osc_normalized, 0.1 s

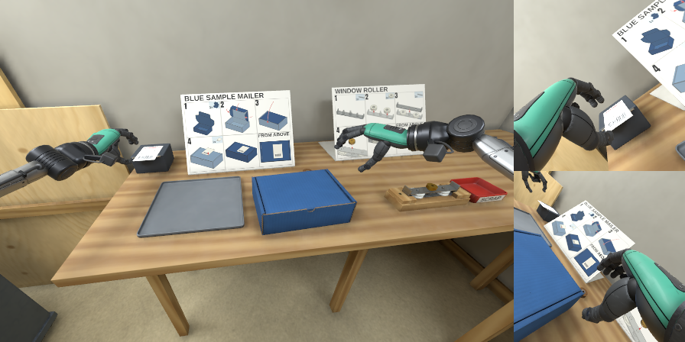R 668 -207 156, 34 40 -85, 54 66 52, 72, tips 15 3 125, 21 90 126, 4 90 125, -13 91 122, -27 92 108. L 697 470 134, 66 1 -75, -75 -2 -66, 52, tips 15 -13 124, 24 -80 125, 6 -80 125, -10 -41 66, -22 -39 60. Base. Head 5 24. Camera 160 8 422, 84 8 -54, 9 -100 -1

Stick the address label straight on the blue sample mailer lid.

[0.000, 0.000, 0.000, 0.000, 0.000, 0.000, -0.50, 0.000, 0.000, 0.000, 0.000, 0.000, 0.000, 0.000, 0.000, 0.000, 0.000, 0.000, 0.000, 0.000, 0.000, 0.000, 0.059, 0.001, -0.069, 0.009, -0.082, 0.001, 0.08, 0.000, -0.011, 0.000, 0.000, 0.019, 0.000, 0.000, 0.019, 0.000, 0.000, 0.000, 0.000, 0.000, 0.000, 0.000, 0.000, 0.000, 0.000, 0.000, 0.000]
